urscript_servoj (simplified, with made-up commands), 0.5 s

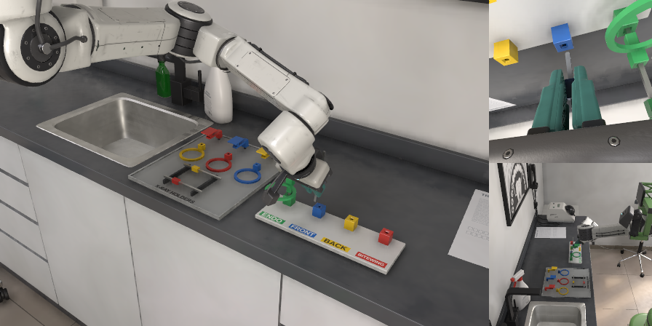R joints -12 83 108 107 -39 -87 -105, 781 -250 99, 64 6 -77, -3 100 5, 11. Torso joints 563. Base. Camera 27 -685 647, 67 56 -50, 65 -76 1
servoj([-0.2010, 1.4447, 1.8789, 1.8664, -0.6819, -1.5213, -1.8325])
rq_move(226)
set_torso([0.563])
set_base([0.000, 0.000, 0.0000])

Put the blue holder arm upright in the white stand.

servoj([-0.2007, 1.4093, 1.8915, 1.8414, -0.5984, -1.5159, -1.8950])
rq_move(255)
set_base([0.000, 0.000, -0.0001])
